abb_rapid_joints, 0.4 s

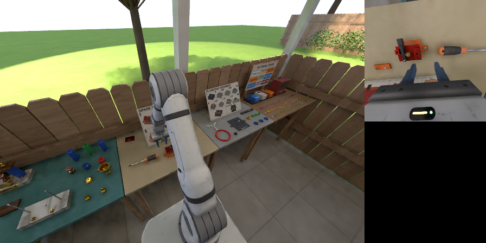R joints 3 33 114 -1 32 -1, 546 -25 99, 2 -1 -100, 2 100 -1, 47. Torso joints 507. Base. Camera -2 110 768, 67 -36 -65, -47 -88 0
MoveAbsJ [2.7,33.1,114.0,-0.9,32.0,-0.7], vmax, fine, tool0;
g_MoveTo 47.4;
Set_torso [507.4];
Set_base [0.0,0.0,0.0];

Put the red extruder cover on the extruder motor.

MoveAbsJ [-9.0,38.5,104.3,-3.9,32.8,17.3], vmax, fine, tool0;
g_MoveTo 87.9;
Set_base [-0.2,0.0,0.0];
